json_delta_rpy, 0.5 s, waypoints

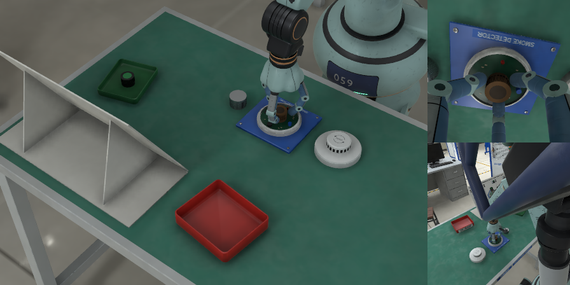R 368 -50 40, 0 0 -100, 45 89 0, 36, tips 0 -27 147, 22 13 146, -23 13 146. Base. Camera 1457 449 1172, -59 -37 -72, -51 86 -3

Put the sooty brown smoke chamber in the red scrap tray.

{"arm": {"position": {"x": -0.1, "y": 0.3, "z": 0.3}, "grip": 0.09, "thumb": {"thumb_x": 0.0, "thumb_y": 22.3, "thumb_z": -10.5}, "index": {"index_x": -26.7, "index_y": -15.5, "index_z": -15.3}, "middle": {"middle_x": 26.5, "middle_y": -15.6, "middle_z": -15.7}}, "base": {"forward": -0.2, "left": 0.0, "turn_left": 0.0}}
